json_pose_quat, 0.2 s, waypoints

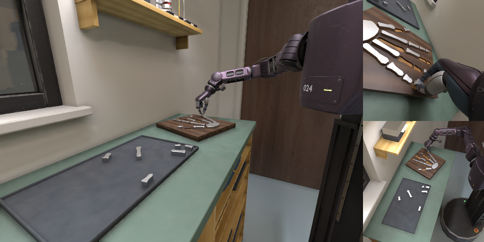R 332 -532 55, 0 0 -100, 95 30 0, 1, tips 12 30 105, 13 49 106, 5 37 58, -8 35 52, -18 34 47. Base. Camera 456 416 260, -1 -97 -26, -100 1 -2
{"arm": {"position": [0.332, -0.532, 0.055], "rotation": [0.001, 0.592, 0.806, 0.002], "gripper": 0.001, "thumb": [0.012, 0.030, 0.105], "index": [0.013, 0.049, 0.106], "middle": [0.005, 0.037, 0.058], "ring": [-0.008, 0.035, 0.052], "little": [-0.018, 0.034, 0.047]}, "base": [0.000, 0.000, 0.000]}

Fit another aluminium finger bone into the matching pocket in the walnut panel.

{"arm": {"position": [0.331, -0.533, 0.046], "rotation": [0.011, 0.609, 0.793, 0.011], "gripper": 0.000, "thumb": [0.013, 0.034, 0.104], "index": [0.014, 0.045, 0.105], "middle": [0.005, 0.037, 0.059], "ring": [-0.008, 0.035, 0.051], "little": [-0.018, 0.033, 0.047]}}
